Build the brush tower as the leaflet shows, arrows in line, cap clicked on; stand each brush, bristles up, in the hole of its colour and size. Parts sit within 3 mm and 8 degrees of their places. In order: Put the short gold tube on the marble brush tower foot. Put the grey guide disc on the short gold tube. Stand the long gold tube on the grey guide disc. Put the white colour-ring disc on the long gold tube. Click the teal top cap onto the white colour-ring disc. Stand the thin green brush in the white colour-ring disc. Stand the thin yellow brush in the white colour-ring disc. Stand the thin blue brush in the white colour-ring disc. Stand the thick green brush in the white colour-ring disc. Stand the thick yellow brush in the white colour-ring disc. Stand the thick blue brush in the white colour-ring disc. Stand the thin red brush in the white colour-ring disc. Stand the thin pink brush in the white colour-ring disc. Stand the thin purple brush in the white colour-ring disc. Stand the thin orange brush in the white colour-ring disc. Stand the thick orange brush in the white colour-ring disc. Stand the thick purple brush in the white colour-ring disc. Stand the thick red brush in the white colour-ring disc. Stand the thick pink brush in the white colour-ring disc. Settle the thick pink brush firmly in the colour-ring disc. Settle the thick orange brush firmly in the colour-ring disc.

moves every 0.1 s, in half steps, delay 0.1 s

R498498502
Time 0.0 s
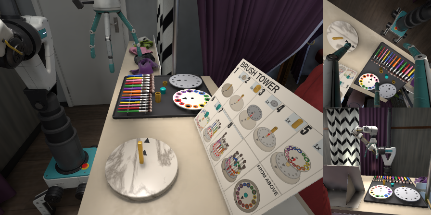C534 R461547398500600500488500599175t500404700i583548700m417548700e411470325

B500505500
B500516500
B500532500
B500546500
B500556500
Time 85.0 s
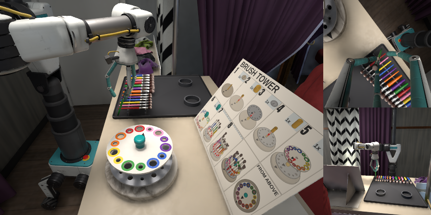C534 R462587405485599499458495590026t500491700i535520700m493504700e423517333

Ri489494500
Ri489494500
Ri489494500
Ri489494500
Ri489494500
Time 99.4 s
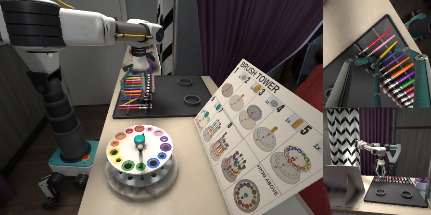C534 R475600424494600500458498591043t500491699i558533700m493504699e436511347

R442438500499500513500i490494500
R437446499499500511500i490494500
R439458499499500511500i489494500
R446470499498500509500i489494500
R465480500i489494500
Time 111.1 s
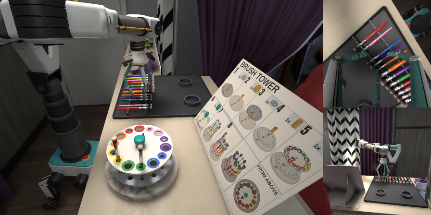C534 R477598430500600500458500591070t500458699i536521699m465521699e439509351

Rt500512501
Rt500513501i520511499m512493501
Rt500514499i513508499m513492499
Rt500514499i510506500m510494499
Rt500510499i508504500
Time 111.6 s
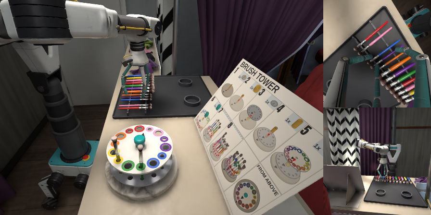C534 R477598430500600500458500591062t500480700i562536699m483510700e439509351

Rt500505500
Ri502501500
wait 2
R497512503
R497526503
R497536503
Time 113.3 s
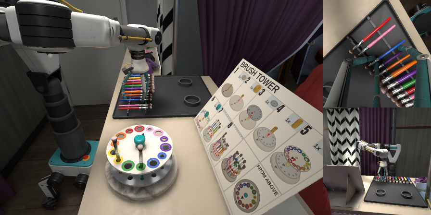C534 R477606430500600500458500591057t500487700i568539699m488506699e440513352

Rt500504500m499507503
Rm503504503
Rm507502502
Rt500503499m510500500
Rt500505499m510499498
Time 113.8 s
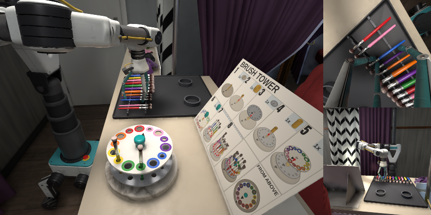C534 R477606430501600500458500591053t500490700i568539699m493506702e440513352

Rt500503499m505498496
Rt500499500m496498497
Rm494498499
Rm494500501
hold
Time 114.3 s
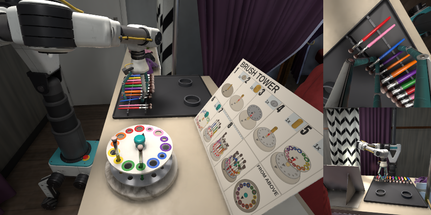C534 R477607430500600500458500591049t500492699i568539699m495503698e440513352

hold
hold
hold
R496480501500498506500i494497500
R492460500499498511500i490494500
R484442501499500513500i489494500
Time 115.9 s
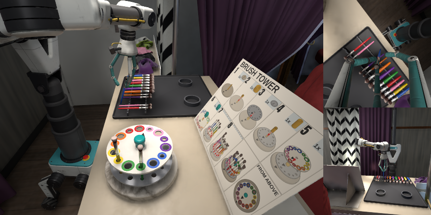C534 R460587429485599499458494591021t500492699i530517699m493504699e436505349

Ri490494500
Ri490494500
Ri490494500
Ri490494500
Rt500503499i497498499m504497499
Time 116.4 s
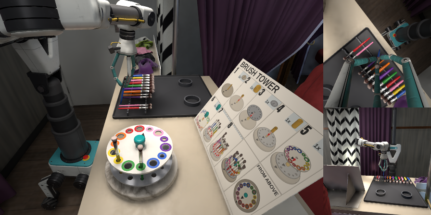C534 R459586429484599499458494591009t500492699i513508699m493504699e436505349

Rt500511496i492495495m513492495
Rt500516494i485491492m519489491
Rt500513495m516491493
R499496502t500511496i483490493m514493494
R503482503t500510496i484490493m514494494
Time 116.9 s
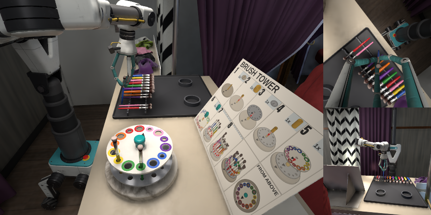C534 R459586429484599499458494591002t500495698i512507698m497502698e436505349

R511466503i485491494
R526446503t500511496i487492495m514491493
R543436504t500507498i492495497m509494496
R558440506
R568452506t500507498i493495497
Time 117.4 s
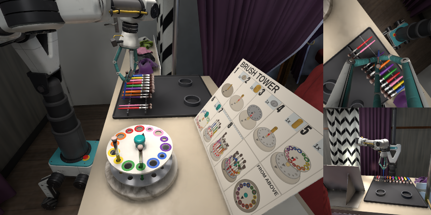C534 R464579429484599499458494591003t500495698i513507698m496503698e436502350

R562468505i493496497m508495496
R549478505t500506498i493496498
R530486504i494496498m507495497
Rt500505498i494496498
hold
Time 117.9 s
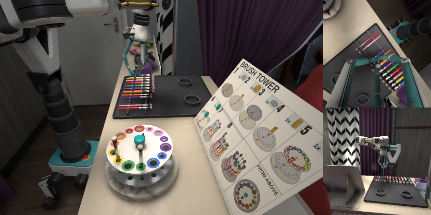C534 R474574430484599499458494591004t500495699i513507698m496503699e439500354

hold
hold
R505486482499500498500i495497498m506496497
R514472461t500504499m505496498
R525452426501500496500t500503499i496498499m504497498
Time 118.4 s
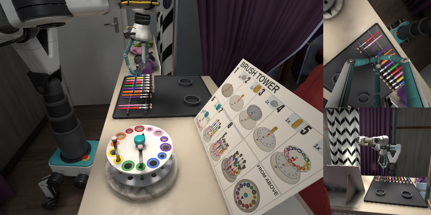C534 R475573429485599499458494591004t500495698i513508698m496503699e439500355

R532438399500500494500i497498499e453480445
R538424377500500492500t500503499e442478435
R542416363499500490500i498498499m503497498e439474438
R543414359499500490500t500502499
R546412356499500490500i498499499m503498499
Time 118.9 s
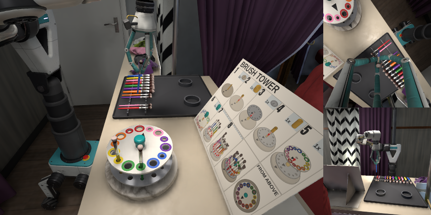C534 R482561408489599500458496591005t500494699i514508699m495503698e431496345

R546410356499500490500i497499499
R546410356499500490500
R546414354499500490500
R545424350499502490500
R545438344499502490500t500503499i497498499e472488481
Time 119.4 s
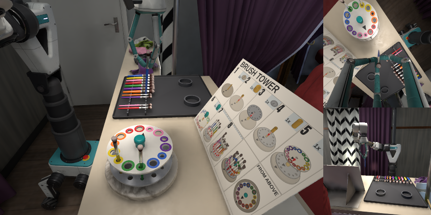C534 R494543377496600501458498591005t500494698i514508698m496503699e420493336

R543456338499502490500i496497499m504497498e474492482
R542472334497500490500i497498499
R542486334497500490500
R538492342497500490500t500504499i496497499m505496498
R534496357497500490500
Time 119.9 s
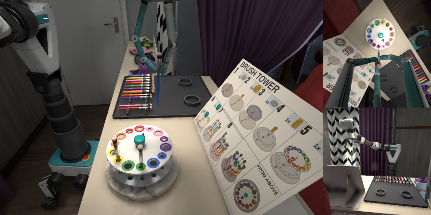C534 R502537348502600501458500591005t500494698i514508699m496503699e417492334

R526496387497500490500
R518498418
R511498451
Rt500503499i497499499m503498499
hold
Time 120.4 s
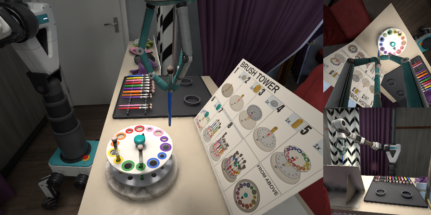C534 R507538329506600501458502591005t500494699i514507699m496503699e417492334

R498496501
hold
hold
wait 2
R487520504502500499500
R476546505
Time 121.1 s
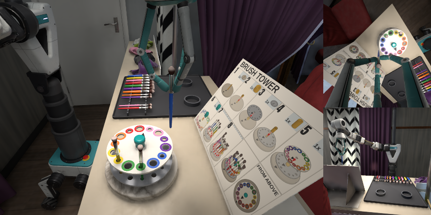C534 R508537328506600500458503591005t500494699i513508699m495503699e418492334

R468584505504500501500
R468608505
R476618505504500501500
R485614506
R493602504e482544480
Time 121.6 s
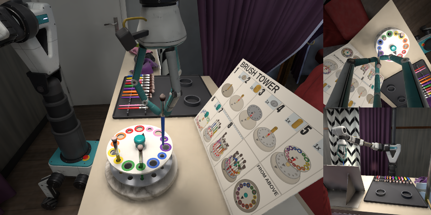C534 R503555328506600502458501591005t500494699i513508699m495503699e411500327

R495592504e490536486
R497582503e491528490
R497576503e493530491
R497566503
R497558503
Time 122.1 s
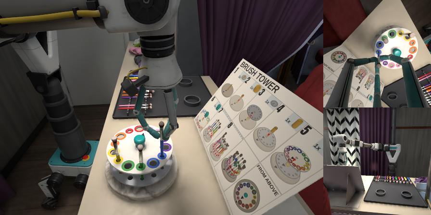C534 R503572329506600503458500591005t500494699i513508699m495503699e409507324

R499550502
R499544502501500498500
R496528501
R496516499503500497500
hold
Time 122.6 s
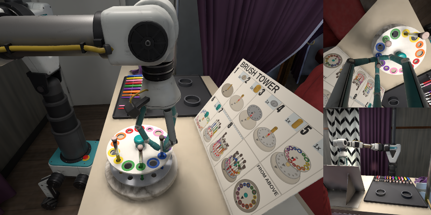C534 R503582329506600503458500591005t500494699i513508699m495503699e408511323

R496500501
hold
Ri498498499
hold
hold
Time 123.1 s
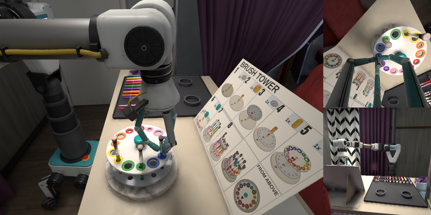C534 R502582328507600504458499591005t500495699i514508699m496504699e407512322

Rt500501500i499499500m502499499
R499500502t500499500i499500500m500499500
R499498502i501501500m499500500
Rt500498500i501501500m498501500
R497494503t500498500i502501500m498502500
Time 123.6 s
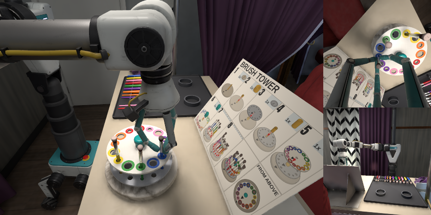C534 R503582328507600504458499591007t500493699i514509699m495504699e407512322

R497490503t500494500i504502500m495503500
R497470503t500488500i509505500m489506500
R499442502t500484501i513507501m485508501
R499402502t500482501i515509501m484509501
R497374511t500483500i515509500m484509500
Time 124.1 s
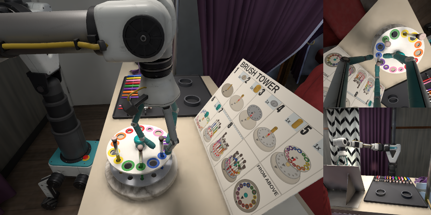C534 R503578328507600504458499591038t500477699i526515699m481512700e407511322

R488380547t500485500i513508500m486508500
R480406589i507504500
R471442633499500502500i502501500m496502500e502470508
R466470659i498499500
R462488675499500504500i497498500
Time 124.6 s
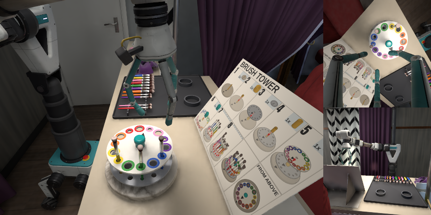C534 R500560341507600504458499591073t500459700i540523700m465521700e408504324

R462500681499500504500i496497500
R460512682499500504500i497498500
R462522681499500504500
R462532681e550492538
R462540679
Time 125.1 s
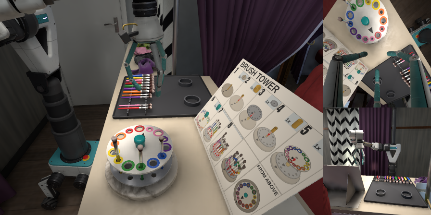C534 R493561375505600502459500591070t500459700i536521700m464521700e413501328

R461546677499498502500
R461548676
R461550676499498504500
R463552677
R463550677e580502592
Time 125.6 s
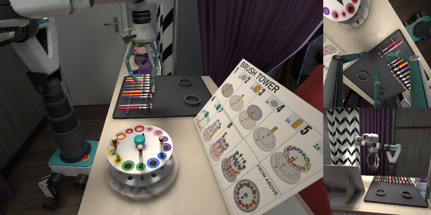C534 R486570409503600501458501591070t500459700i536521700m464521700e426499338

R463550677501500502500
R462550675501500502500
R461550676501500502500
R462552675501500502500
R463554671499500502500
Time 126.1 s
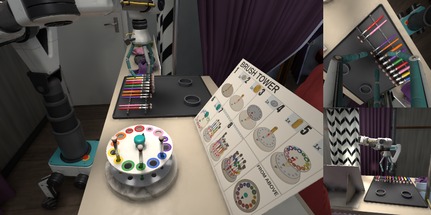C534 R480581442502600500458500591070t500459700i536521700m464521700e441500359

R469564646
R474574613
R483574571e526538561
R488564539e515534529
R494542516e506518513
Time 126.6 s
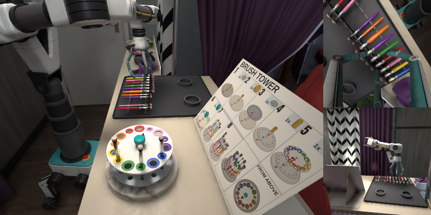C534 R475594466500600499458501591070t500459700i536521700m464521700e452505381

hold
hold
R497502503501500502500
hold
hold
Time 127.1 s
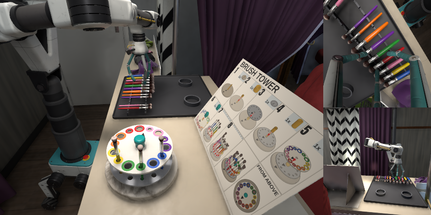C534 R474598467500600500458500591070t500459700i536521700m464521700e453507383

hold
Rt500514500i512507500m511494500
Ri520512500m513492500
Rt500514500i520512499m513492500
Rt500509500i516509499m512493500
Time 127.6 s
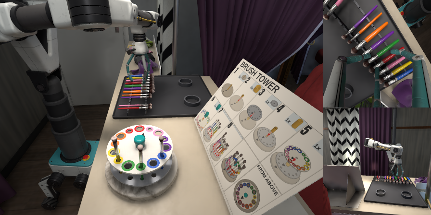C534 R474598467500600500458500591065t500472700i552530700m475514700e453507383

Ri512507500
Rt500503500i509505501
Ri507504500
hold
hold
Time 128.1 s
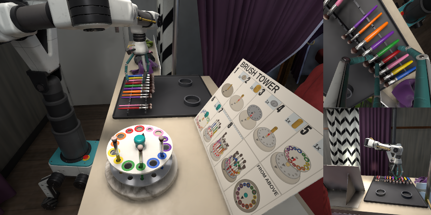C534 R474598467500600500458500591065t500480700i569540700m485509700e453507383

R498514501
R498530501
R498540501
R499540502
R499536502
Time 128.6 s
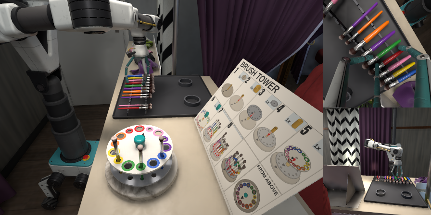C534 R474602467499600500458500591066t500480700i570540699m485509700e453509383

R497530503
R497520503
Rm499500500
Rt500499500m498501500
Rm496503500
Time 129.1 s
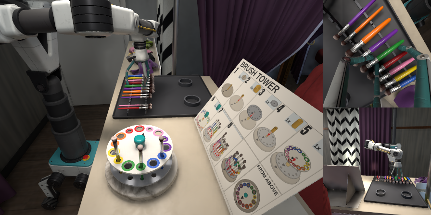C534 R474607467500600500458500591064t500481700i570540699m486507699e453512384

Rt500498500m495505501
Rm494507502
Rt500506500m501503503
Rt500510500m508500502
Rt500510500m510499502
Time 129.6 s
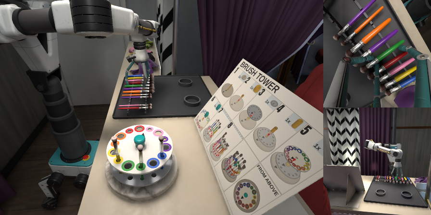C534 R474607467500600500458500591062t500483700i570540699m487508700e453512383

Rt500511499m511497500
Rt500511498m511493498
Rt500500499m501495497
Rt500493500m494497497
Rm493500499
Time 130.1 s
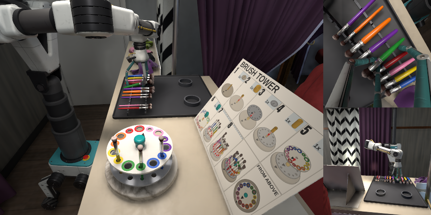C534 R474607467500600500458500591049t500493699i570540699m497504699e453512384

Rt500496501m495502501
Rm498502501
hold
hold
hold
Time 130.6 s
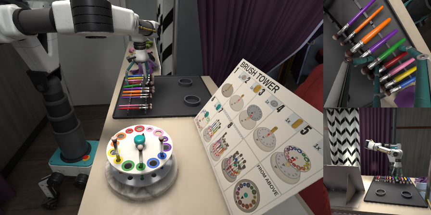C534 R474607467500600500458500591057t500487700i570540699m491505699e453512384

R500492500t500498500i495497500m496503500
R500486500499500504500i490494500
R498476501500500506500i489494500
R494466502499500511500i489494500
R488454501499500511500i489494500
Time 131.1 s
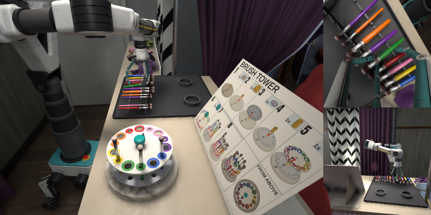C534 R474605467497600500458499591053t500485700i559534699m487508699e453512383

R481444499499500513500i489494500
R473442499499500511500i489494500
R466444499499500511500i490494500
R463450500499500511500i490494500
R461454501499500511500i490494500
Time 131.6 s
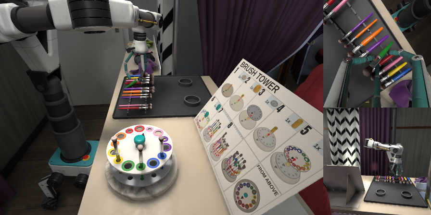C534 R470595466490600499458496591040t500485700i542525699m486508699e453509383

R460460499499500511500i490494500
R460466499498500509500i490494500
R463472500500500508500i490494500
R465476500500500506500i490494500
R467482501500500506500i490494500
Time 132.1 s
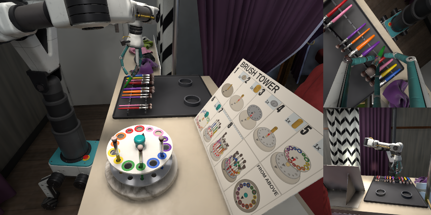C534 R462588466484599499458494591028t500485700i526515699m486508699e452506381

R471486500i490494500
R476490503499500504500t500502499i500500499m502499499
R482492501499500504500i502501499
Rt500500499i497498500m500499500
R492496502t500501500i497498500m500499500
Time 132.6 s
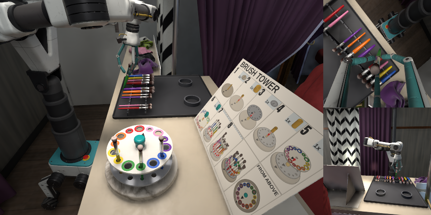C534 R457586466481598499458493591021t500486699i519511699m488508699e452505380

hold
hold
Rm501500500
hold
Ri500500501
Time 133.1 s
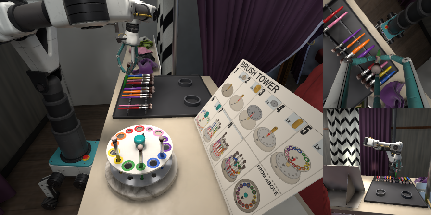C534 R457586466481598499459493591018t500487699i516509699m487507699e452505380

R499500502i497499501m502499501
R499498502t500501500
R502484501i496497500
R511466503t500503499i496497498m505497498
R526446503t500508497i490494496m511493495
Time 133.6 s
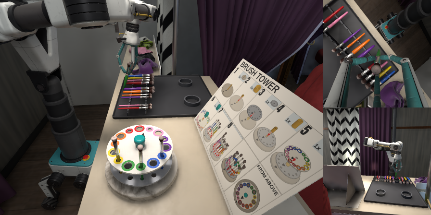C534 R457585466480598499459493591016t500487699i514508700m488507700e452505380

R543434504t500513495i484492493m516491492
R560440506t500513495i483491493m517491492
R568452506t500509497i487493495m513493495
R562468505
R551478504i486492494
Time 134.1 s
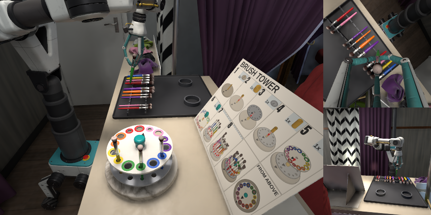C534 R467575466480598499459493591013t500489698i513508699m490506699e452501383

R530486504
hold
hold
R501496502499500498500
hold
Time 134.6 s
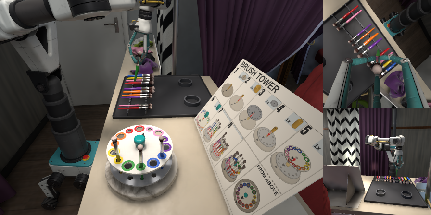C534 R472573467480598499459493591013t500489698i513508699m490506699e452501385

hold
R499492482501498498500
R500482456
R502468418501496496500
R502458389500496494500
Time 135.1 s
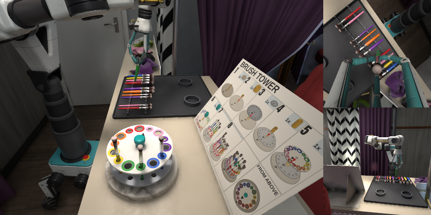C534 R473572463482598499458493590013t500489698i513508699m490506699e451500383

R503450366500494494500
R503444351500494494500e437474374
R503440343500492494500
R503440341500492494500
R502440339500492492500
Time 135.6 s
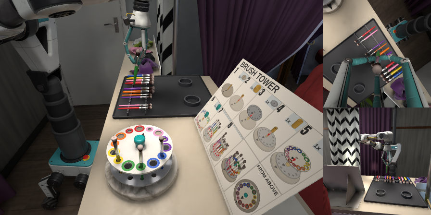C534 R474562436486599500454494589013t500489698i513508699m490506699e442496361

R505440341500492492500
R504440339500492492500
R505440341500492492500
R503440341500492494500t500509497m514494495
R503440341500492492500
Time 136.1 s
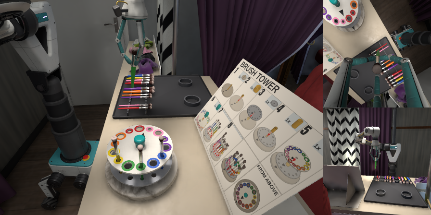C534 R476551405492600500449496586013t500489698i513508699m490506699e426494340

R502440339500494492500e416504432
R504442339500494492500e418502440
R503446337500494492500e423504447
R503452337500492494500e429508454
R505464334500492492500
